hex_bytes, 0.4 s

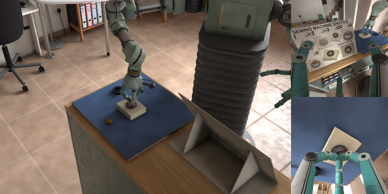R -62 1047 1193, -10 99 -8, -76 -12 -64, 1, tips 0 -12 133, 6 3 134, -6 2 134. L 505 854 1034, -89 37 -29, -43 -41 80, 142, tips 0 82 147, 71 -41 147, -71 -41 147. Base. Camera 1114, 0 65 76, 100 0 0

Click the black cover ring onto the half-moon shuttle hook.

783812672765802856A748006D38259748CC84B6908CF851800800800800800800000800800800800800800800800800800800800
